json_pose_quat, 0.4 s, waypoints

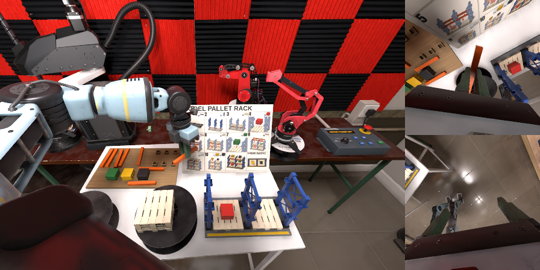R 338 -409 313, 0 -1 -100, 0 -100 1, 110. L 514 279 166, -8 -11 -99, -25 -96 13, 12. Base. Head 27 40. Camera 177 39 599, 68 35 -64, 45 -89 0
{"right": {"position": [0.338, -0.409, 0.313], "rotation": [0.003, 1.000, 0.000, 0.001], "gripper": 0.110}, "left": {"position": [0.514, 0.279, 0.166], "rotation": [0.060, 0.990, -0.127, -0.030], "gripper": 0.012}, "base": [0.000, 0.000, 0.000], "head": [0.470, 0.699]}

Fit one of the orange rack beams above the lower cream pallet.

{"left": {"position": [0.541, 0.139, 0.200], "rotation": [0.095, 0.939, -0.326, -0.047], "gripper": 0.008}}
